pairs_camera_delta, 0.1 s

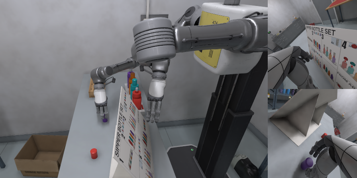R -173 144 1010, -1 86 51, 15 51 -85, 43, tips 14 21 134, 25 80 135, 7 80 135, -11 44 71. L 83 100 788, 0 86 51, 20 -50 84, 104, tips 9 10 133, 25 -112 135, 6 -113 135, -11 -113 131. Base. Camera 696, 1 -86 -51

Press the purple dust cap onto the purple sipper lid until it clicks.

R: position x=+0 y=+17 z=+10 grip=-4 thumb thumb_x=+0 thumb_y=+4 thumb_z=+0 index index_x=+0 index_y=-3 index_z=+0 middle middle_x=+0 middle_y=-4 middle_z=+0 ring ring_x=+0 ring_y=+0 ring_z=+0 | L: position x=+0 y=+0 z=+0 thumb thumb_x=+0 thumb_y=+0 thumb_z=+0 middle middle_x=+0 middle_y=+0 middle_z=+0 ring ring_x=+0 ring_y=+0 ring_z=+0 | base forward=+0 left=+0 turn_left=+0.0
